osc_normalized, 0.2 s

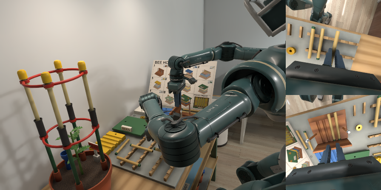R 427 144 140, 0 0 -100, -37 93 0, 18. L 277 387 69, -23 -9 -97, -36 93 0, 11. Base. Camera -202 807 566, 75 -54 -37, -61 -78 -11

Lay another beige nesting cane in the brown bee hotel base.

[-0.001, 0.001, 0.005, 0.000, 0.000, 0.000, 0.68, 0.002, -0.002, 0.006, 0.000, 0.000, 0.000, 1.00, 0.000, 0.000, 0.000]
